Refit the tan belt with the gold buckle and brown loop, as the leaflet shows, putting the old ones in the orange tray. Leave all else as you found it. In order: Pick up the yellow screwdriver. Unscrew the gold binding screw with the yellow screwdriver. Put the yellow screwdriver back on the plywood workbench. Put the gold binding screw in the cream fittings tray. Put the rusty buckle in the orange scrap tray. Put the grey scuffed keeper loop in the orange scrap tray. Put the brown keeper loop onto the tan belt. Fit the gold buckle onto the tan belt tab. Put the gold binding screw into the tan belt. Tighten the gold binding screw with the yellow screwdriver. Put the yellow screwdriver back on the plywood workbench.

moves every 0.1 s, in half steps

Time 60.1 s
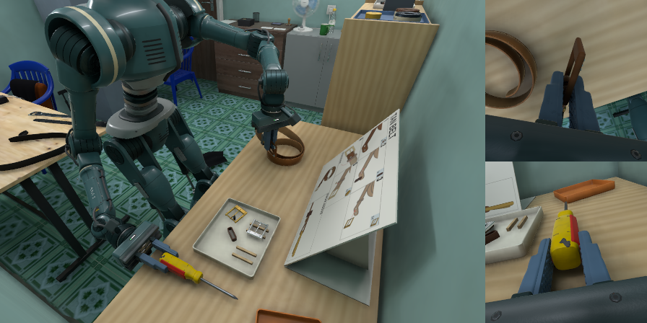C539 R458636325589500455455500411028e372611410 L520614409500600501410500457008e515555484

R500506500
R500506500
R500506500
R500506500
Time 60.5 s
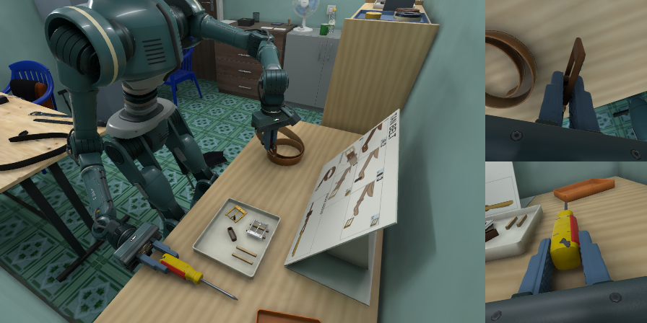C539 R458637324589500455455500411028e373612410 L520614409500600500410500457008e515555484

R500500500
hold
hold
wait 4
R500500500500500500518
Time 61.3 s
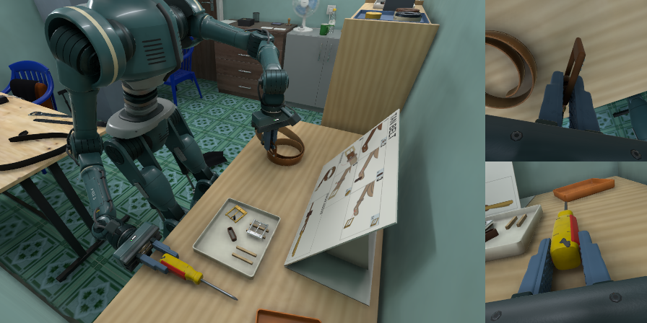C539 R458637324589500455455500411028e373612410 L520614409500600501410500457008e515555484

hold
hold
hold
hold
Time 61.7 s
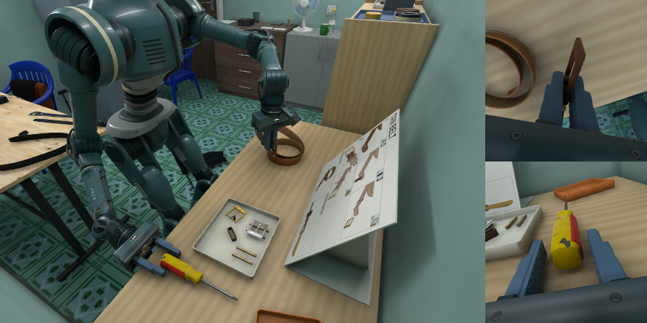C539 R458637324589500455455500411046e373612410 L520614409500600500410500457008e515555484

R500494500
R498486502
R496474504
R498464508498498500476
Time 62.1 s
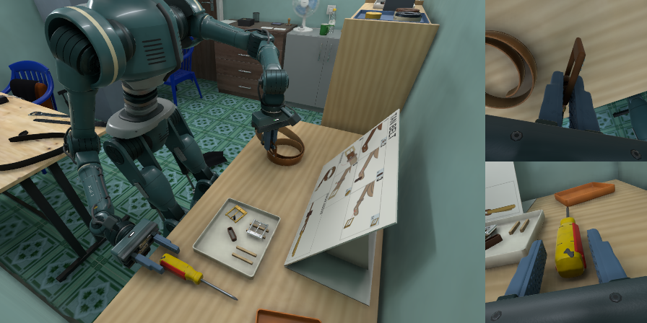C539 R458633325589500455455500411046e371611411 L520614409500600501410500457008e515555484

R505458522492490504500
R514460539484484505500
R529466561474474509500
R543474580466466511500
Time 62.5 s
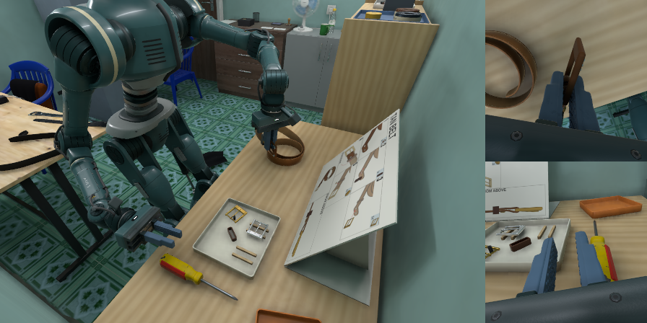C539 R463625336595500470470483406022e365608410 L520614409500600501410500457008e515555484

R550482592460460508500
R554486600456456506500
R554486602454456504500
R554486600454456500500
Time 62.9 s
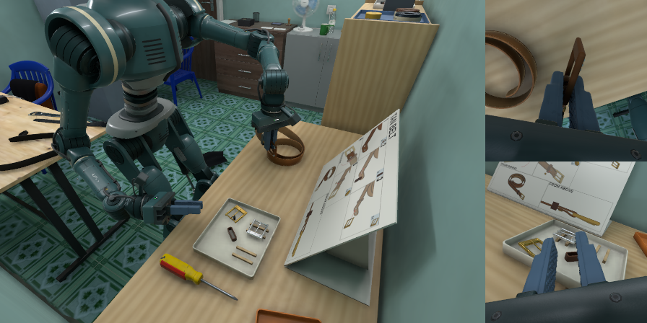C539 R474622358600499501501451413022e364608408 L520614409500600501410500457008e515555484

R552486600454456496500
R552486602454456494500
R550486600456458490500
R550484600457456484500
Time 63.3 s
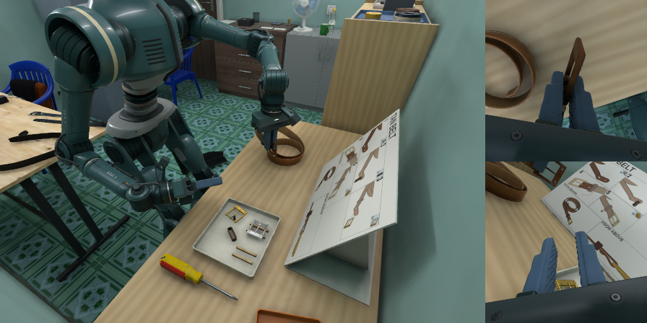C539 R486618380594499534521423439022e369610402 L520614409500600501410500457008e515555484

R548486600459456482500
R546486598459456480500
R546486590463458476500
R549486582467460475500
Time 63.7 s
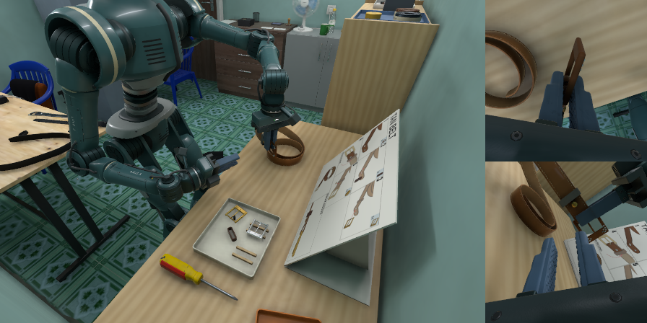C539 R497615401578499563521406473022e381613394 L520614409500600501410500457008e515555484

R553484570469464473500
R554484554471468473500
R548486540477472477500
R541486528483478481500
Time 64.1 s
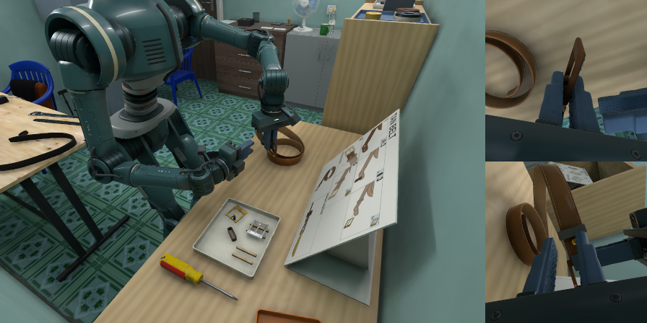C539 R508612413561500579505400496022e399615388 L520614409500600501410500457008e515555484

R527492517491486488500e550500500
R516494511494492492500e533502513
R508496504496496496500e518502511
hold
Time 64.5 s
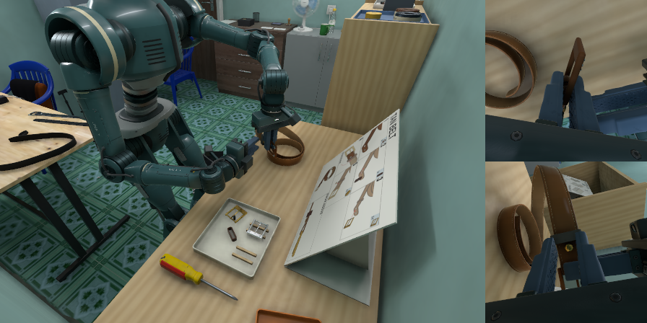C539 R511611415556500583500400501022e407615389 L520614409500600500410500457008e515555484

hold
hold
R504502502
R508502504500500500497
R514500509e515500513
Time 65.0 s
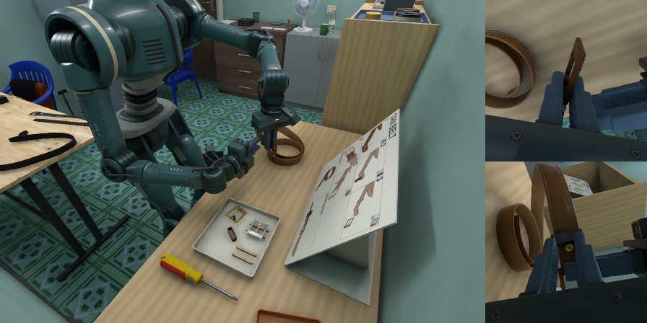C539 R512611415556500583500400501019e408615389 L520614409500600501410500457008e515555484

R518500511500500500497e519500519
R516500509e517502515
R512500505e513502513
R508500502e510500510
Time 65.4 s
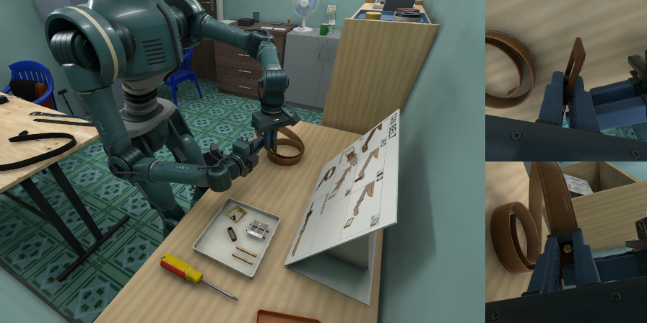C539 R515611417557500582500400500016e411615393 L520614409500600501410500457008e515555484

R504500502500500500497e506500508
hold
R500500500500500500497
hold
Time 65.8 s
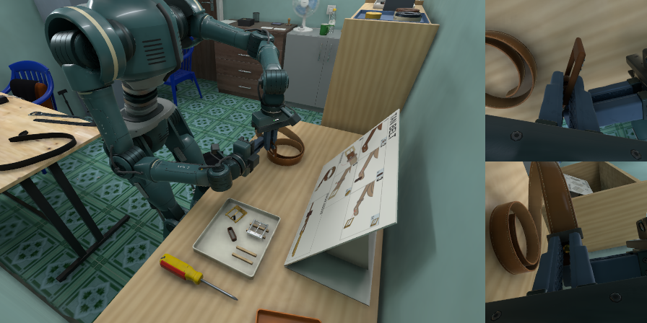C539 R516611417556500583500400500009e412615394 L520614409500600500410500457008e515555484

R500500500500500500497
hold
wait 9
R498500500
R494500498
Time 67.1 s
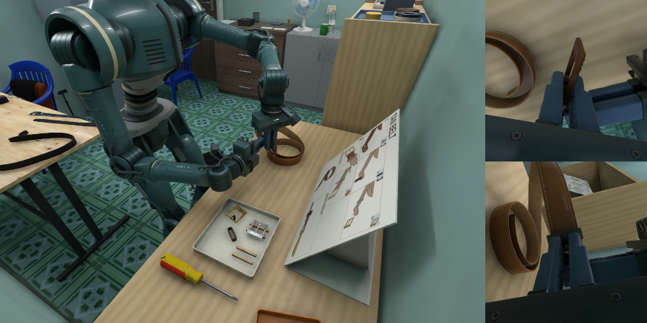C539 R515611417556500583500400500008e412615394 L520614409500600500410500457008e515555484

R488500493
R484500489500502502500
R479502481502506508500
R471502471501510516500
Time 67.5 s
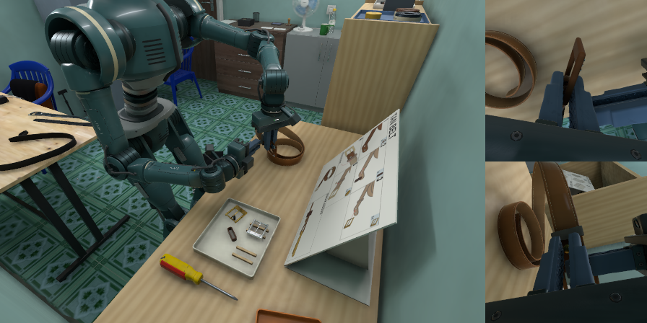C539 R512611415558502581503400500008e408616393 L520614409500600500410500457008e515555484

R468504459503516526500
R468508449504522536500
R474512443506528544500e451496486
R481514441510534550500e459494486
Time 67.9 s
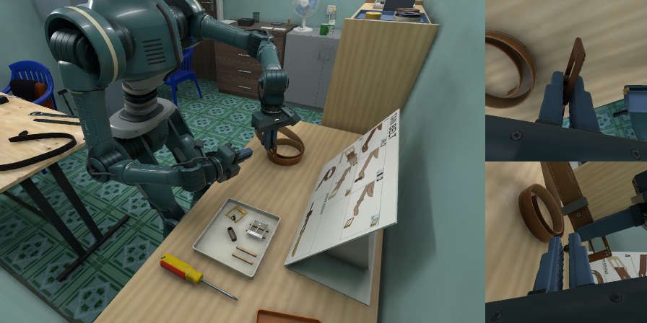C539 R505613402570519569533406492008e397615389 L520614409500600500410500457008e515555484

R485516439514538553500e465492484
R487518437514540553500e475494485
R487518437516542553500e485496487
R485518439520544551500e490496492
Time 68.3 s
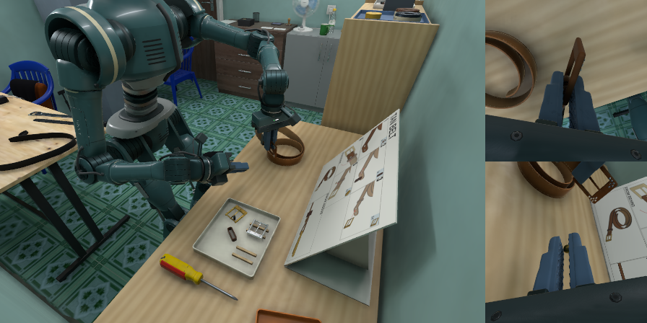C539 R502617388576542549561428467008e391614386 L520614409500600501410500457008e515555484

R485518439520548551500e498498498
R485516437520552549500e508502500
R485516437522556547500e514504503
R483516437524558545500e522504503
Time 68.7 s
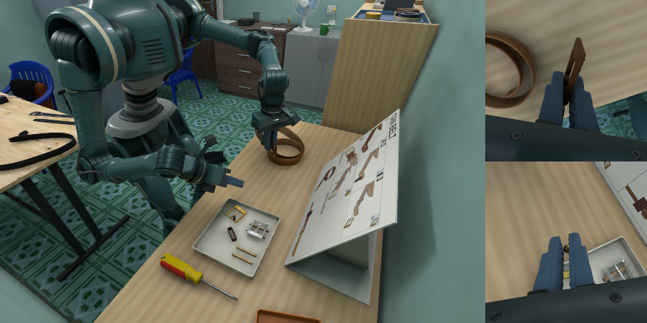C539 R498621374572563528561460432008e392614386 L520614409500600501410500457008e515555484

R481514439524558543500e528504503
R481516441522560541500e534504503
R482520447520560537500e536504506
R484526457519556533500e532502505
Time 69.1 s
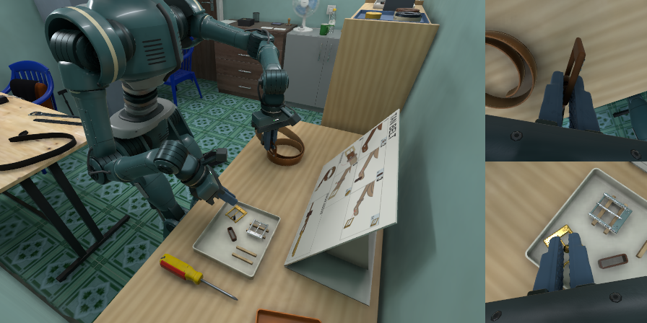C539 R494625362560579510531489406008e399615387 L520614409500600501410500457008e515555484

R487530469517546527500e514496491
R493530482513538519500e499492476
R494524490507526512500e491494478
R496516498504514508500e495496486
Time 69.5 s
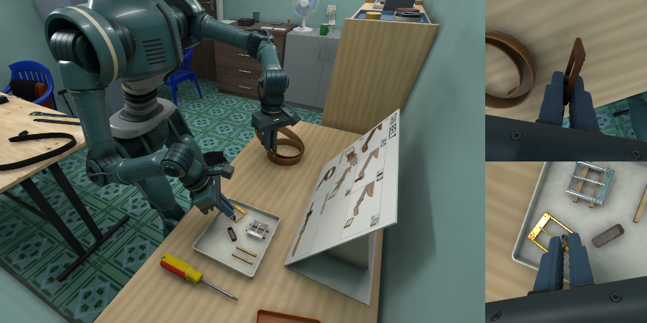C539 R492631358551586504507500400008e400614383 L520614409500600501410500457008e515555484

hold
R500502500
hold
R500500500
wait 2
R504502502
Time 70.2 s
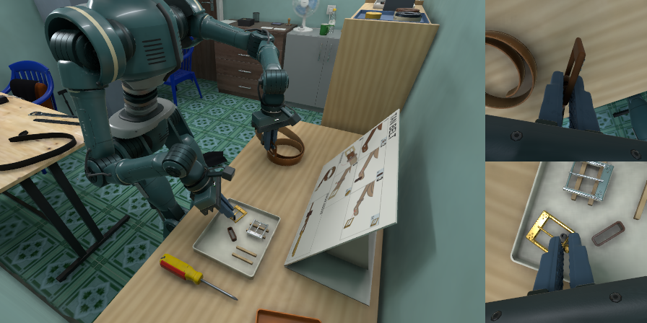C539 R492631358550587503506500400008e400613382 L520614409500600501410500457008e515555484

R508504502
R510506502
R514508505
R514508507
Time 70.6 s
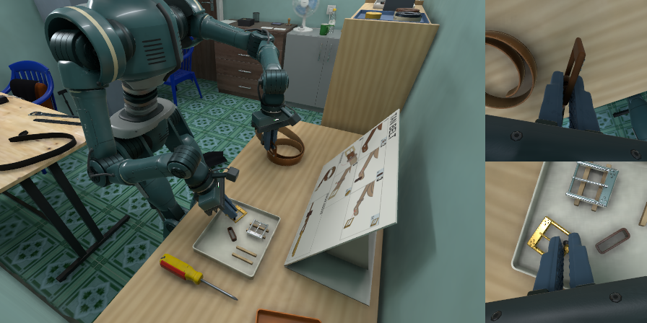C539 R495633359550587504506500400008e402614383 L520614409500600501410500457008e515555484

R512508505
R506508502
hold
R500502500
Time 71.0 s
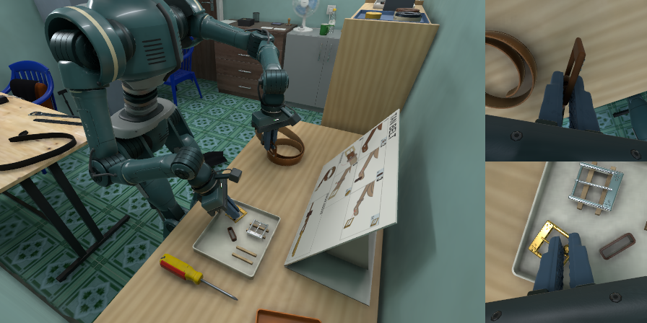C539 R496634360550587504506500400008e403614383 L520614409500600500410500457008e515555484

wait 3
R500500500
R500502500
R500504500
R500506500
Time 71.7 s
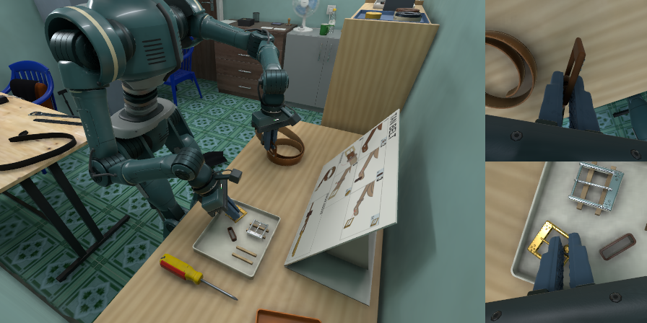C539 R496635360550587503506500400008e402614383 L520614409500600501410500457008e515555484

R500506500
R500504500
R500500500
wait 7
R500502500
hold
hold
hold
R500502502
hold
R498502502
R498502500
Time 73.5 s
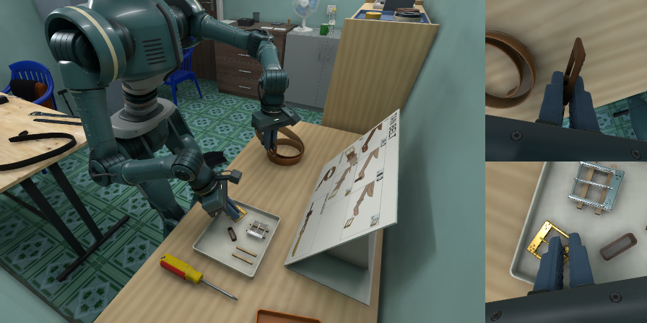C539 R496635360550587503506500400008e402614383 L520614409500600500410500457008e515555484

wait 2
R500502498
R502502498
hold
R502502500
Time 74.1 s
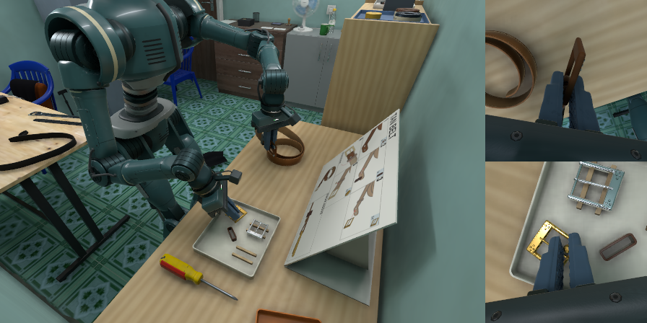C539 R496635360550587503506500400008e402614383 L520614409500600500410500457008e515555484

R500502502
hold
hold
hold
R498502500
hold
hold
hold
R500502500
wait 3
R500504500
R500506500
R500508500
R500500500500500500500
hold
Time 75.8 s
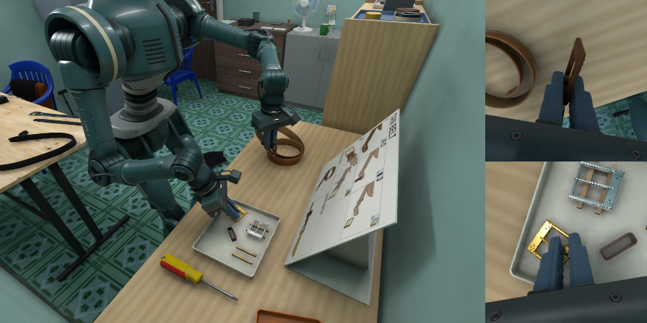C539 R496635360550586503506500400008e402614383 L520614409500600500410500457008e515555484

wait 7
R500498500
hold
hold
hold
hold
R500502500
R500504500
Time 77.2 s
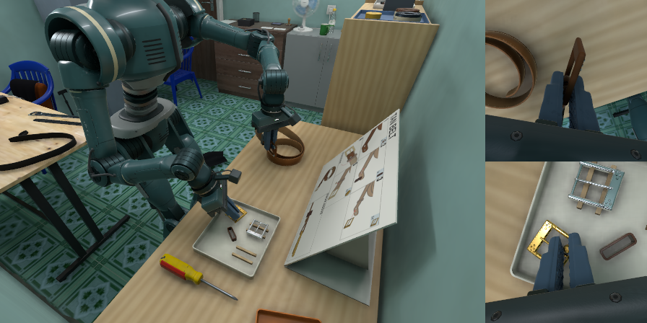C539 R496635360550586503506500400008e402614383 L520614409500600500410500457008e515555484

R500506500
R500506500
R500500500
hold
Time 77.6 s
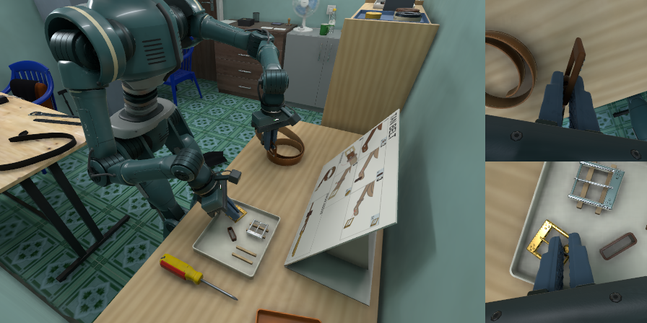C539 R496635360550586503506500400008e402614383 L520614409500600500410500457008e515555484

hold
hold
hold
hold
hold
R500502500
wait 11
R502502500
hold
hold
R500502502
hold
R498502502
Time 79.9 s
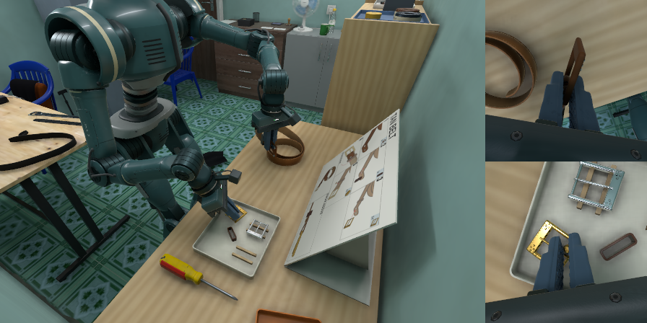C539 R496635360550586503506500400008e402614383 L520614409500600501410500457008e515555484

hold
R498502500
R500502498
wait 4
R500504500
R500506500
R500508500
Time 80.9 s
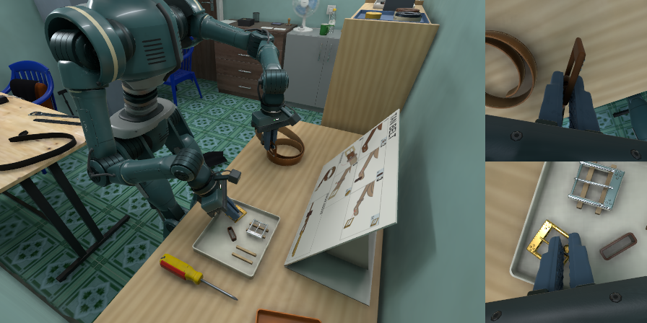C539 R496635360551586503506500400008e401614383 L520614409500600500410500457008e515555484

R500500500
hold
hold
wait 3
R502500500
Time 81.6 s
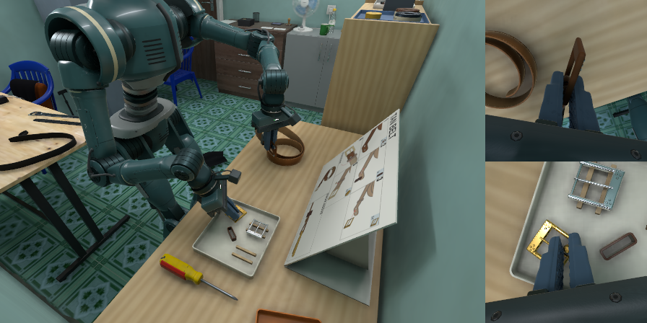C539 R496635360550586503506500400008e401614383 L520614409500600500410500457008e515555484

R504500498
hold
R502498500
hold
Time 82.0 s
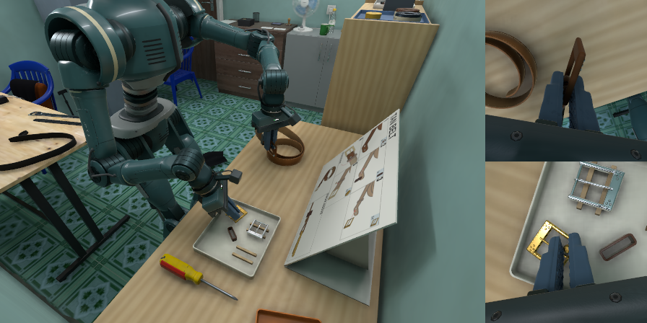C539 R496635360550586503506500400008e402614383 L520614409500600501410500457008e515555484

hold
hold
R500502500
hold
R500504500
R500504500
R500500500
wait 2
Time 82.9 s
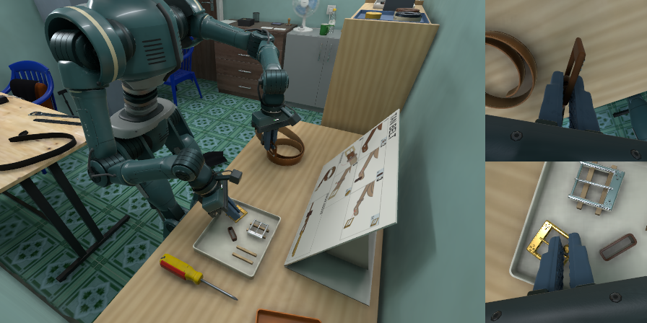C539 R496635360550586503506500400008e402614383 L520614409500600500410500457008e515555484

hold
hold
hold
hold
R500502500
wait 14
R500502502
hold
hold
R498502500
hold
hold
hold
R500502500
hold
hold
hold
R500504500
R500506500
R500508500
R500500500
hold
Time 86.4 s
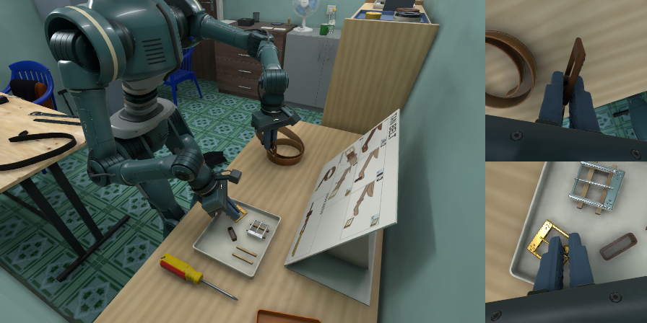C539 R496635360551586503506500400008e402613383 L520614409500600500410500457008e515555484

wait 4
R500500498
hold
R500498498
hold
hold
hold
R500502498
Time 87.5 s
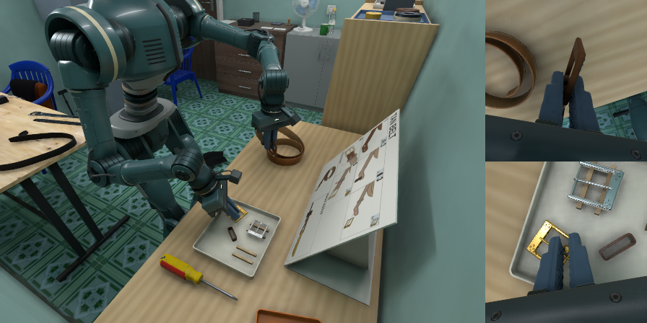C539 R496635360550586503506500400008e402613382 L520614409500600500410500457008e515555484

hold
R500504500
R500504500
R500500500
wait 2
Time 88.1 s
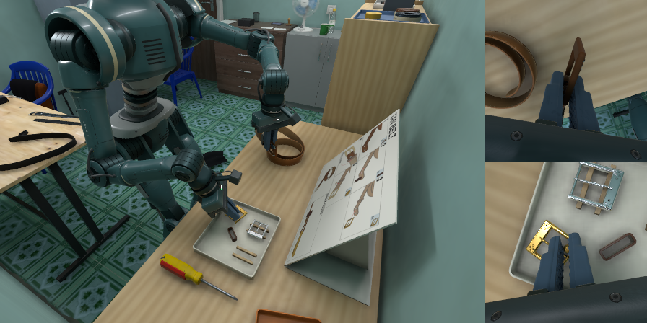C539 R496635359550586503506500400008e402613382 L520614409500600500410500457008e515555484

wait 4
R500502500
hold
hold
R500502502
hold
hold
hold
R500502500
hold
hold
R500502498
hold
R502502500
hold
hold
R500502502
hold
R498502500
hold
hold
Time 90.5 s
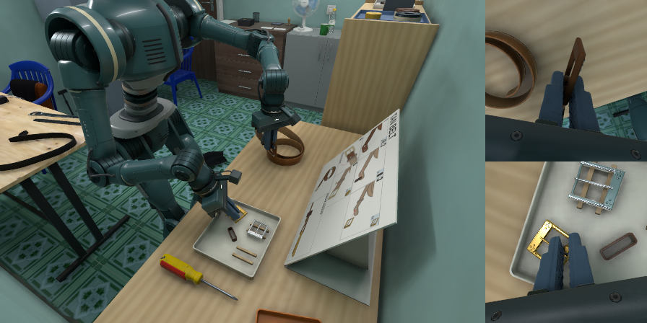C539 R496635360551586503506500400008e401613382 L520614409500600500410500457008e515555484

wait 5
R500504500
R500506500
R500508500
R500500500
hold
hold
hold
hold
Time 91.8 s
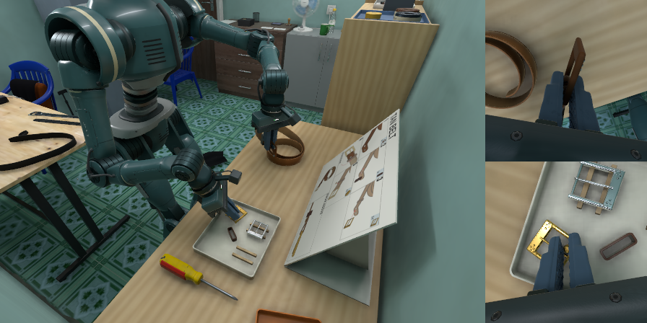C539 R496635360550586503506500400008e401613382 L520614409500600500410500457008e515555484

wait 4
R498500498
hold
R498500500
R496500500
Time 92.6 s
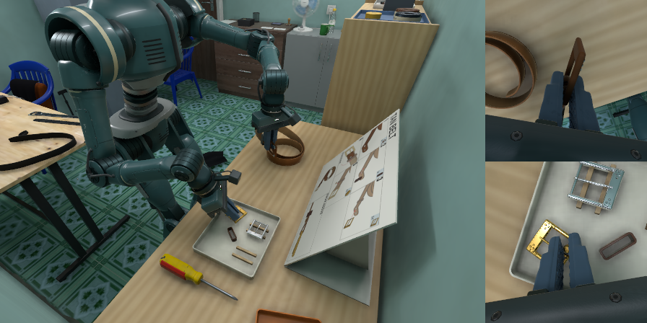C539 R496635360550586503506500400008e401613382 L520614409500600500410500457008e515555484

hold
hold
R498500500
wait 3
R500498500
hold
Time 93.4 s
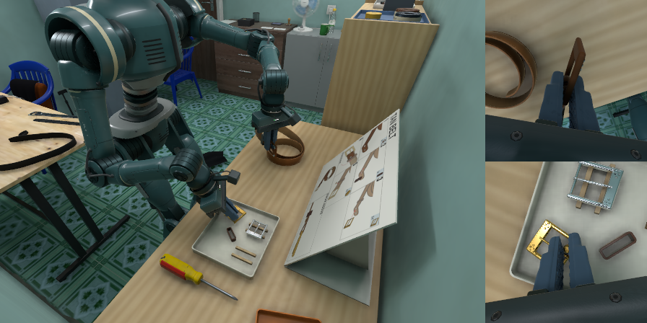C539 R495635359550586503506500400008e401613382 L520614409500600501410500457008e515555484

hold
R502498502
hold
R504500502
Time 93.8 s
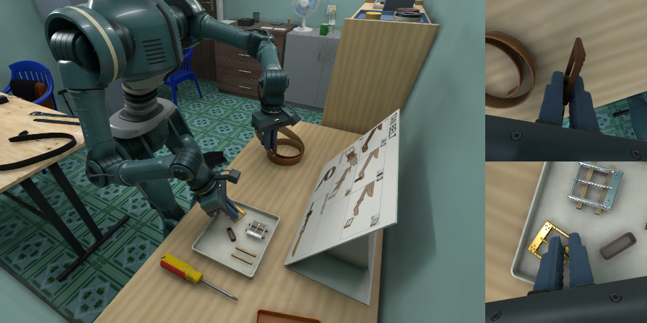C539 R495635360550586503506500400008e401613382 L520614409500600501410500457008e515555484

hold
R504500500
hold
hold
hold
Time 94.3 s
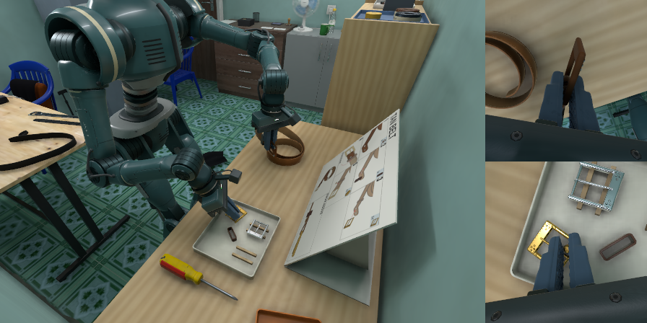C539 R496635360550586503506500400008e402613382 L520614409500600501410500457008e515555484

L496506498500504500500
L492516494500510500500
R500502502 L489530485500518500500
L483544481500524500500
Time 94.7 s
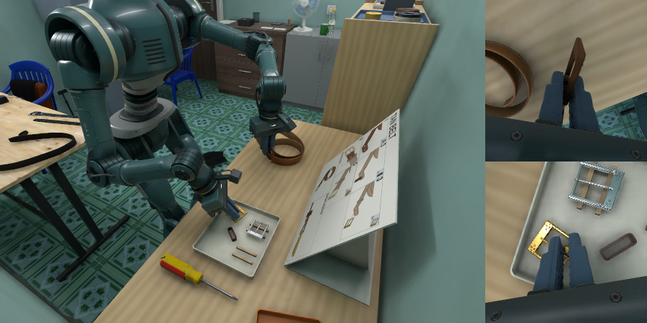C539 R496635360550586503506500400008e401613382 L518619407500600500406500466008e514556482

R500502500 L479554477500530500500
R500502500500500500508 L477558475500532500500
L479554477500528500500
L483550483500524500500
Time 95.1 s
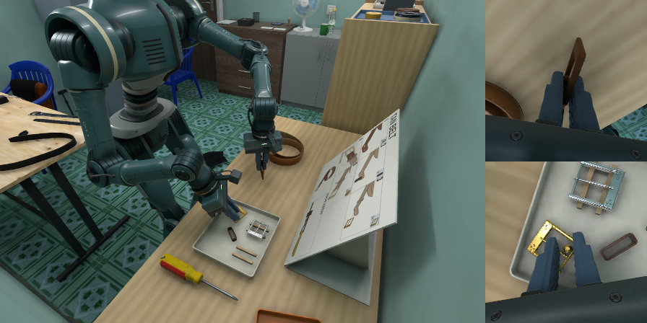C539 R496635360550586503506500400016e401613382 L514631402500600501401500488008e509562476

L488542489498516500500
R500498500 L494534494500508500500
R500490500 L498522498
R502480500 L498516500500502500528
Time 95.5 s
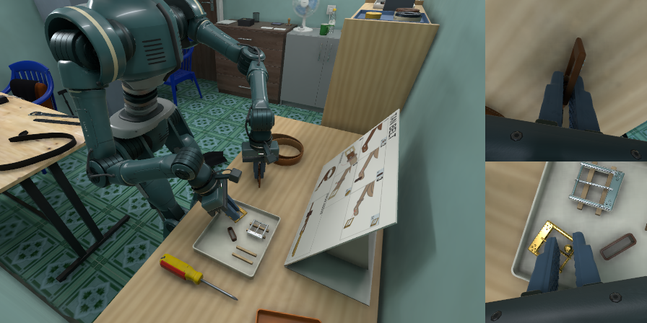C539 R496634360550586503506500400016e402613382 L512638401500600501400500494008e506566473

R502468500500502502500
R500462500500506502516e511492480 L500502500
R502464504500514504500e509490474 L500500500498498500500
R504470508500526508500e517490473 L500498502496498500500
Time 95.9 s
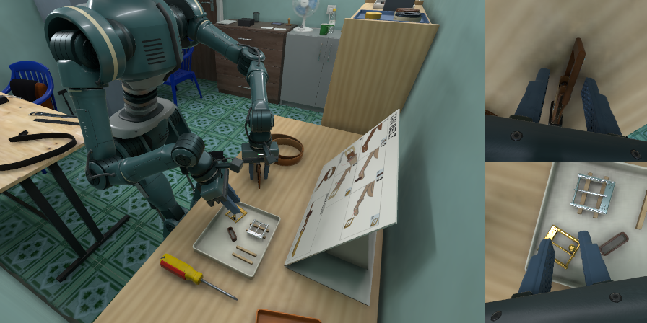C539 R497626361548588499498500400032e404612378 L512639401500600499400500494036e506566474

R503482514501540514500e525488471 L502492508488500499500
R503490516503548518500e533482469 L499486514476500499500
R505492520505554518500e541480470 L499482522462500498500
R505496522507556518500e547480472 L499482528448500498500
